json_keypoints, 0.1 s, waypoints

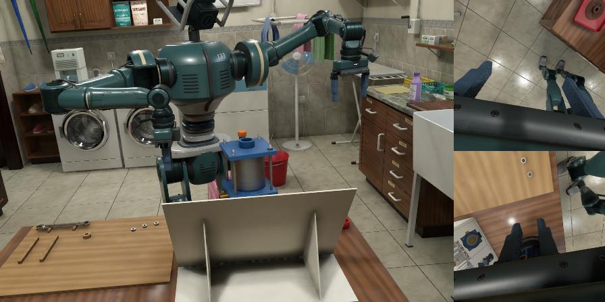R 352 -231 1037, 0 0 -100, -93 38 0, 24. L 395 406 1168, 0 0 -100, 0 -100 0, 110. Base. Camera 1474 -508 1463, -87 37 -33, 41 91 -6
{"right": {"points": [351.3, -230.8, 1157.3, 371.9, -239.0, 1037.3, 331.1, -222.4, 1037.2]}, "left": {"points": [395.3, 406.1, 1287.9, 395.3, 340.8, 1168.1, 395.3, 470.8, 1167.8]}, "base": [0.0, 0.0, 0.000]}

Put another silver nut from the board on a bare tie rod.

{"right": {"points": [333.3, -255.2, 1086.9, 355.3, -254.1, 966.9, 311.3, -255.8, 966.9]}, "left": {"points": [394.9, 405.6, 1288.2, 395.0, 340.5, 1168.3, 395.0, 470.5, 1168.1]}, "base": [0.2, 0.1, 0.000]}
